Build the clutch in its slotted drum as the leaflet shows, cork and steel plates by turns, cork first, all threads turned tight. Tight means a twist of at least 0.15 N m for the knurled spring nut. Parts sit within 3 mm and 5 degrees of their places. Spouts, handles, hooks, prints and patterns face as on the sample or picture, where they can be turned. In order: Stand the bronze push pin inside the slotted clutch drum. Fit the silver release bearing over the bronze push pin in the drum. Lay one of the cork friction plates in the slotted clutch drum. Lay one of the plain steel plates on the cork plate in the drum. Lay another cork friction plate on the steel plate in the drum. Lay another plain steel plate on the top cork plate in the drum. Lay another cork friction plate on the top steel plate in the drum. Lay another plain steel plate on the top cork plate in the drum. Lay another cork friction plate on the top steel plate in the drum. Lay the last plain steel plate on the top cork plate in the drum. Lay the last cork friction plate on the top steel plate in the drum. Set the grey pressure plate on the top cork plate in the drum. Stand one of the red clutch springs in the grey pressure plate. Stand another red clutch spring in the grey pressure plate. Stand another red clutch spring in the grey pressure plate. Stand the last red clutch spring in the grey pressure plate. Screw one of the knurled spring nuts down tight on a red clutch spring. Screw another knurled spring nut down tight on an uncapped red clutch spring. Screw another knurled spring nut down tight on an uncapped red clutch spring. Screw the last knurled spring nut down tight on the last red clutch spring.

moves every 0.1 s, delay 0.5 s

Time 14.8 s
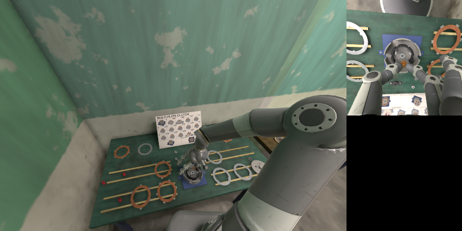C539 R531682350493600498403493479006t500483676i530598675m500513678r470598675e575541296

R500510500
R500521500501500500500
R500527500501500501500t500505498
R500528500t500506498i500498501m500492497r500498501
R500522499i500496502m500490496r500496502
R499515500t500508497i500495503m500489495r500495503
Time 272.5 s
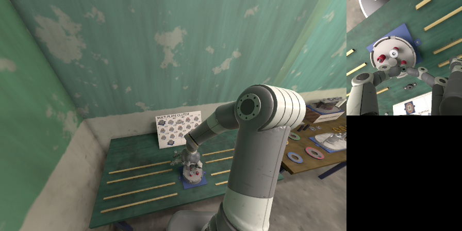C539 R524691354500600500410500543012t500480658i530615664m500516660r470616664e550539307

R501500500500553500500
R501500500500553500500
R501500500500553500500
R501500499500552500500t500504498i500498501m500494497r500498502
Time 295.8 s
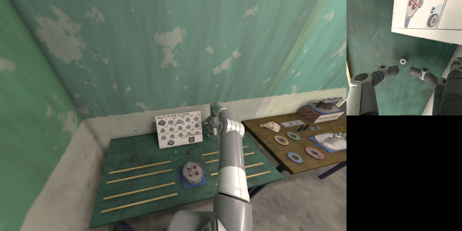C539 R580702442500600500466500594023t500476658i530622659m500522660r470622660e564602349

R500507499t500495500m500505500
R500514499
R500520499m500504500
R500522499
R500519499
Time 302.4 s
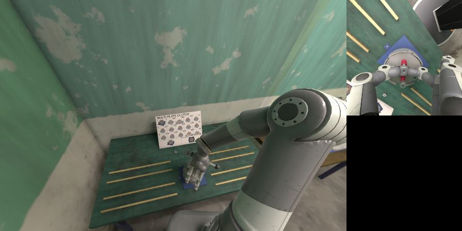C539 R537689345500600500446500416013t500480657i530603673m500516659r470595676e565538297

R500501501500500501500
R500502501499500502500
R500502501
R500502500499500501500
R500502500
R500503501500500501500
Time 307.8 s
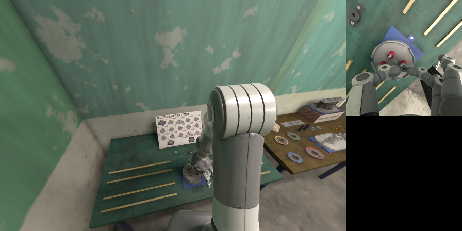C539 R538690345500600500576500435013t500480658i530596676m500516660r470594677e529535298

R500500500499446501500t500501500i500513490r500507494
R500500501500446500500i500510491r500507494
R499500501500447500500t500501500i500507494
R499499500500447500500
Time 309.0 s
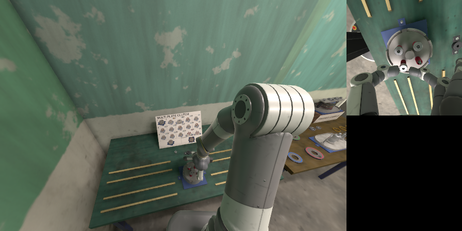C539 R537690346500600500497500600020t500477658i530625657m500521660r470614666e543534298

R500500499500447500500e517503500
R500500499500447500500
R501500499500447500500
R500500499500447500500
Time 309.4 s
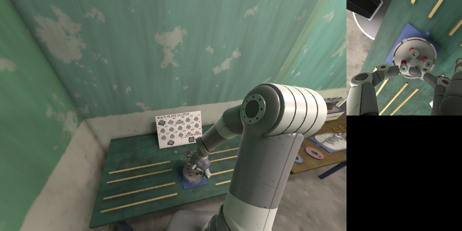C539 R537690345500600500425500567020t500477658i530625657m500521660r470614666e549535299

R500500499500447500500
R500500500500447500500
R501500500500447500500
R501500500500447500500
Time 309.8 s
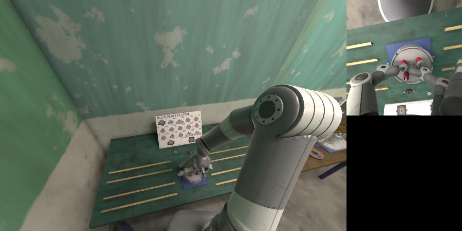C539 R537690345500600500400500491020t500477658i530625657m500521660r470614666e556536298

R500500500500451500500
R500500500500469500500
hold
R500500500500499500500
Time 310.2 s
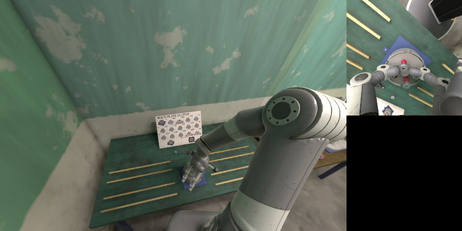C539 R537690345500600500439500421020t500477658i530625657m500521660r470614666e563538298

hold
hold
R500501499500501500500t500504500m500496501r500510491
R500502499500502500500t500505500
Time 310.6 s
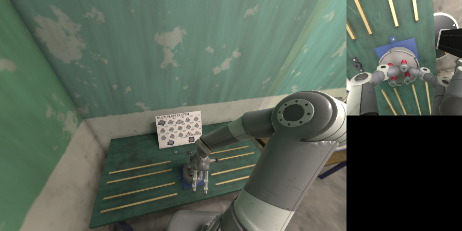C539 R537690345500600500493500400020t500477658i530625657m500521660r470614666e569540298

R500502500500503500500m500495500
R500501500500507500500t500499500m500495500
R499500499500525500500m500498500
R499500500500543500500t500503498i500497502m500494497r500505496
R499501501500552500500i500494506m500496497r500502498
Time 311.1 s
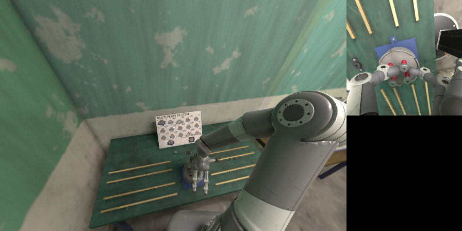C539 R537690345500600500492500400019t500477658i530625657m500520660r470615665e569540299

R500501501500553500500i500494505r500501499
R500500501500553500500i500495504m500495498
R500500501500553500500i500495504r500501499
R500500501500553500500
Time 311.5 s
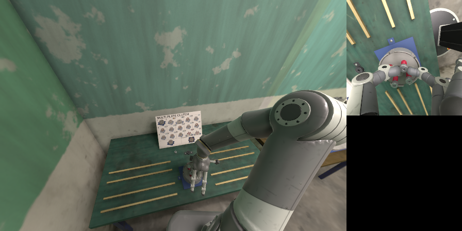C539 R537691345500600500474500404014t500479658i530625657m500516661r470619662e567540299

R500500501500553500500i500497502
R500500501500552500500t500504498i500497502m500494497r500502498
R500500501500552500500t500505498i500497502m500493497r500502499
R500500501500553500500i500497502r500501499
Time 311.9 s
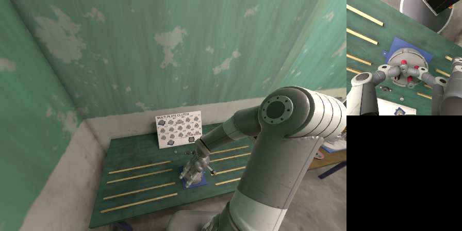C539 R537691345500600500412500452013t500479658i530618662m500516660r470617663e560537299

R500500500500553500500t500506497i500496503m500492496
R501500500500552500500i500496503m500491496r500499500
R501500500500552500500t500507497i500496503m500490495r500496503
R501500500500552500500i500496502m500489495r500494504
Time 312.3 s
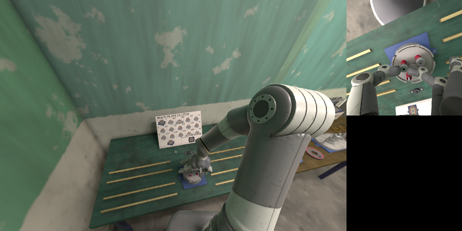C539 R537691345500600500405500530013t500480658i530614665m500516660r470616665e553536299

R501500500500553500500t500508496i500497502m500488494r500493505e491499500
R501500500500553500500i500497502
R501500500500552500500t500509495i500496502m500487493r500495503
R501500500500552499500
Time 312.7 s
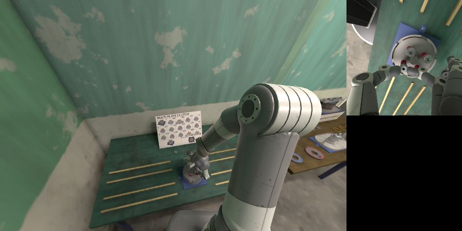C539 R537691345500600500466500594013t500480658i530610668m500516660r470615665e545535299

R501500499500552499500t500510495i500496502m500486492r500496502
R500500499500553500500i500497502m500485492r500495502
R500500499500553500500t500511494i500496502m500484491r500495503
R500500499500552500500i500496502m500483491r500494503
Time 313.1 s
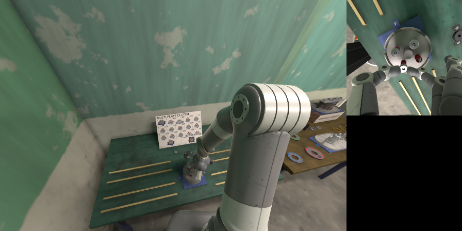C539 R538691345500600500536500593013t500480658i530607670m500516660r470609669e542535299

R500500499500552499500t500512493i500496502m500483490r500494503
R500500499500553499500i500496502
R500500499500553500500
R500500499500553500500i500497501r500498501
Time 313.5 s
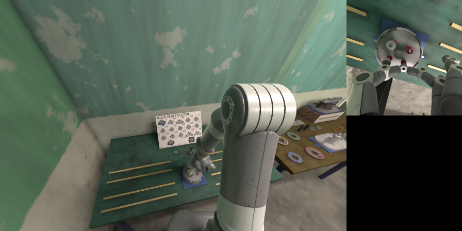C539 R538691345500600500592500539013t500480658i530602673m500516660r470604672e536534299

R500500500500552500500
R500500500500552500500e488502501
R500500500500549500500
R500500500500530500500
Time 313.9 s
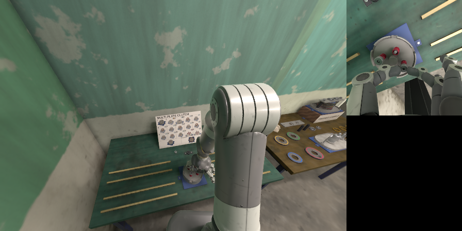C539 R538691345500600500592500460013t500480658i530598675m500516661r470597675e530535299

R500500500500510500500
hold
hold
R500499500t500506497m500491496
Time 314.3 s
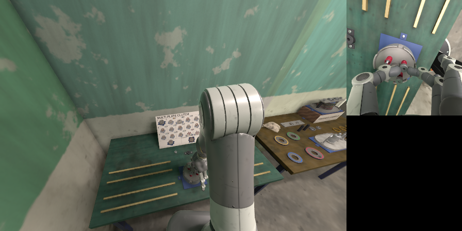C539 R538691345500600500534501406013t500480658i530595676m500516661r470596676e524535299

R500498500500498500500t500499500m500499500
R500497500500497500500t500498500m500501500
R500498500500493500500t500497500m500503500
R501499500500475500500t500495500m500505500
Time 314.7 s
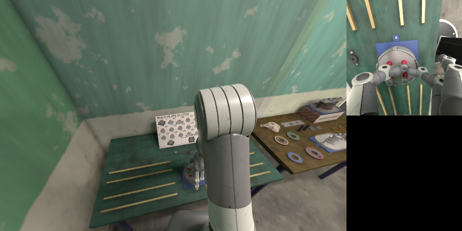C539 R537691345500600501508501400013t500480658i530595676m500516661r470596676e522536299

R501500500499456500500t500497500i500511494m500505500r500511494
R501500500500448500500i500520489r500517491
R501500501500447500500t500500499i500520488r500517490
R500500500500446500500i500515490m500500499r500516489
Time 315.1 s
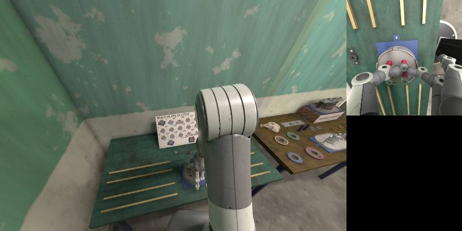C539 R537690345500600501511501401014t500479658i530595676m500516661r470596676e522536298

R500500500500446500500i500512491r500513490
R500500500500447500500r500510492
R500500501500447500500i500506495r500506495
R500500501500447500500
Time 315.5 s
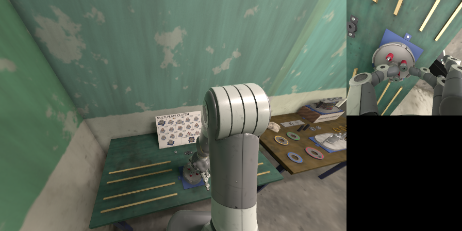C539 R538690345500600500569500428022t500476658i530608669m500521661r470608670e526535298

R500500501499448500500i500502498
R500500500499448500500r500501499
R500500500500447501500
R500500500500447501500
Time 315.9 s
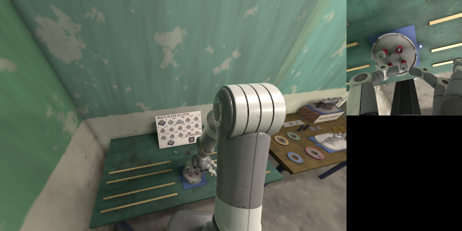C539 R538690345500600500600500502021t500476657i530622659m500521660r470622659e532534298

R500500500500447500500
R499500500500447500500
R499500500500447500500
R499500500500447500500e516502500
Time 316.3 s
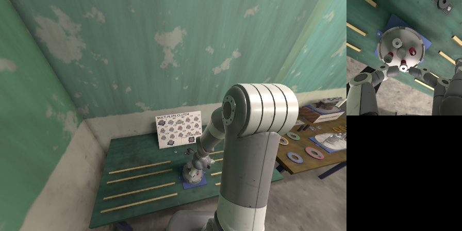C539 R538690345500600500567500574021t500476657i530624657m500521660r470624657e537534299

R499500499499447500500
R500500499499448500500
R500500500500447500500
R500500500500447501500
